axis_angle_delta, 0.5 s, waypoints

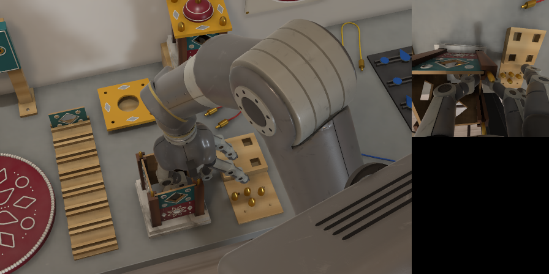R 461 49 906, -2 -11 -99, -22 -97 11, 0, tips 0 -12 175, 30 95 176, 0 9 177, -30 99 175. Base. Camera -81 334 1931, 50 -29 -82, -49 -87 1

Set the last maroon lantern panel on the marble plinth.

position: 0.0 0.0 -0.2; gripper: 0.7; thumb: 0.0 -0.6 0.0; index: 0.0 0.0 0.0; middle: 0.0 0.6 0.1; ring: 0.0 0.0 0.0
base: 0.1 0.0 0.0
